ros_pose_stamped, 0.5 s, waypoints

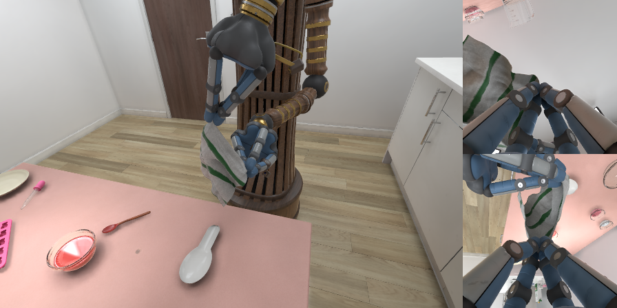R 770 201 1126, 30 -36 -88, 90 -20 39, 0, tips 0 -10 182, 10 0 184, -2 9 183, -12 -1 184. L 771 269 1002, 96 25 12, -17 88 -45, 0, tips 0 9 183, 11 0 184, 0 -8 183, -11 1 182. Camera 1124 434 1309, -72 -41 -56, -46 89 -7
right_pose: {position: {x: 0.7705, y: 0.2008, z: 1.1257}, orientation: {x: 0.773, y: 0.586, z: 0.013, w: 0.241}}
right_gripper: {position: 0.0000}
right_thumb: {thumb_x: 0.0000, thumb_y: -0.0098, thumb_z: 0.1817}
right_index: {index_x: 0.0101, index_y: 0.0003, index_z: 0.1838}
right_middle: {middle_x: -0.0022, middle_y: 0.0093, middle_z: 0.1833}
right_ring: {ring_x: -0.0116, ring_y: -0.0007, ring_z: 0.1842}
left_pose: {position: {x: 0.7706, y: 0.2686, z: 1.0018}, orientation: {x: -0.234, y: 0.619, z: -0.078, w: 0.746}}
left_gripper: {position: 0.0000}
left_thumb: {thumb_x: 0.0000, thumb_y: 0.0093, thumb_z: 0.1827}
left_index: {index_x: 0.0111, index_y: -0.0002, index_z: 0.1838}
left_middle: {middle_x: -0.0003, middle_y: -0.0082, middle_z: 0.1828}
left_ring: {ring_x: -0.0111, ring_y: 0.0006, ring_z: 0.1818}

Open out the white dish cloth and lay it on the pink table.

right_pose: {position: {x: 0.7705, y: 0.2006, z: 1.1258}, orientation: {x: 0.774, y: 0.586, z: 0.013, w: 0.242}}
right_thumb: {thumb_x: 0.0000, thumb_y: 0.0091, thumb_z: 0.1708}
right_index: {index_x: -0.0190, index_y: 0.0004, index_z: 0.1685}
right_middle: {middle_x: -0.0005, middle_y: -0.0184, middle_z: 0.1683}
right_ring: {ring_x: 0.0188, ring_y: 0.0002, ring_z: 0.1681}
left_pose: {position: {x: 0.7707, y: 0.2687, z: 1.0017}, orientation: {x: -0.235, y: 0.619, z: -0.078, w: 0.745}}
left_thumb: {thumb_x: 0.0000, thumb_y: -0.0115, thumb_z: 0.1717}
left_index: {index_x: -0.0164, index_y: 0.0001, index_z: 0.1681}
left_middle: {middle_x: 0.0000, middle_y: 0.0178, middle_z: 0.1682}
left_ring: {ring_x: 0.0127, ring_y: -0.0001, ring_z: 0.1657}
